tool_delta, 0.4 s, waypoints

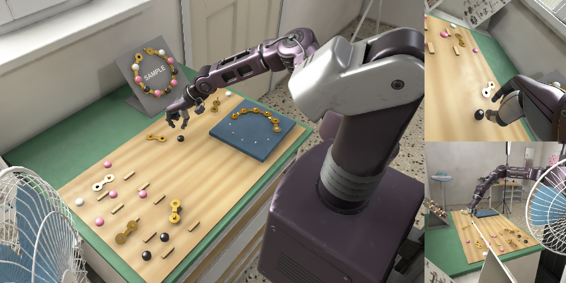R -111 721 779, 1 100 -1, -98 1 20, 9, tips 12 24 104, 13 55 105, 5 36 62, -9 34 56, -18 33 50. Base. Camera 793, 0 71 70, 100 0 0

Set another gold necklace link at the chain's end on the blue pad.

R503550500500500555501t500501500i500500500m500500500r500500500l500500500 B500500500
